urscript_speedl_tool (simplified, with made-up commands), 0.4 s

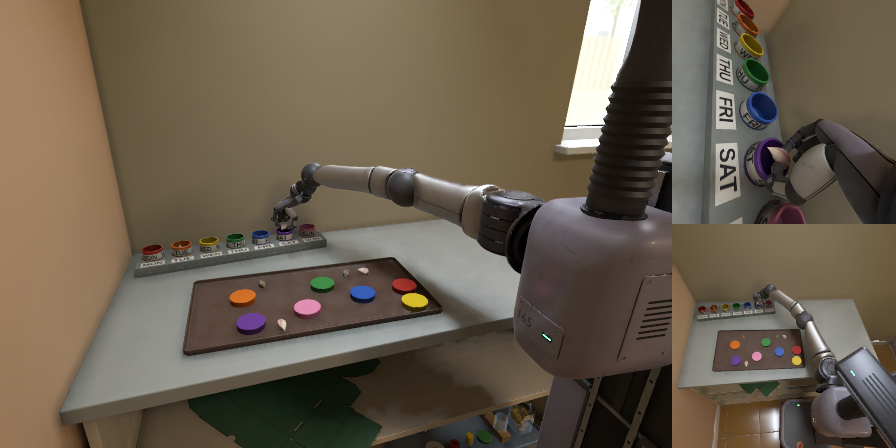R -155 411 1062, 0 100 0, -89 0 46, 7, tips 15 25 90, 15 52 91, 5 37 56, -8 35 50. Base. Camera 461, 0 35 94, 100 0 0

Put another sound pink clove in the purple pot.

speedl(in_tool([0.001, -0.001, -0.002, 0.00, 0.00, 0.00]), a=5)
rq_move(234)
set_thumb([-0.002, -0.008, 0.003])
set_index([-0.002, 0.007, 0.003])
set_middle([0.000, 0.000, 0.000])
set_ring([0.000, 0.000, 0.000])
set_base([0.000, 0.000, 0.000])
